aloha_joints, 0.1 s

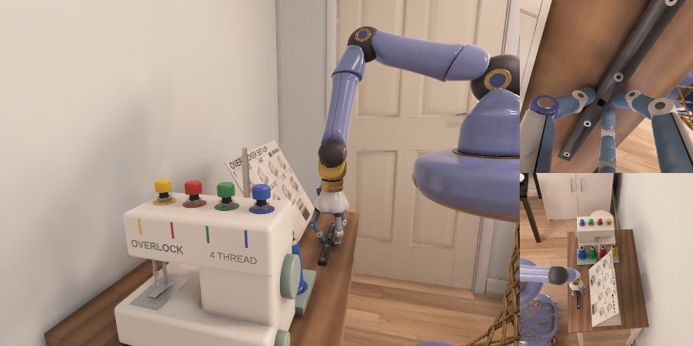R joints 22 64 31 117 -86 28 -102, 430 42 15, 0 -1 -100, -100 0 0, 20, tips 0 -23 147, 13 10 144, -12 10 144. Torso joints 594. Base. Camera 326 901 414, 33 -91 -23, -94 -33 -4
[0.375, 1.125, 0.541, 2.036, -1.493, 0.491, -1.782, 0.14, 0.000, -0.023, 0.147, 0.013, 0.010, 0.144, -0.012, 0.010, 0.144, 0.594, 0.000, 0.000, 0.000]

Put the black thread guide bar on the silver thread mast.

[0.384, 1.106, 0.554, 2.048, -1.468, 0.498, -1.802, 0.03, 0.000, -0.011, 0.142, 0.013, 0.002, 0.142, -0.012, 0.001, 0.142, 0.594, 0.000, 0.000, 0.000]
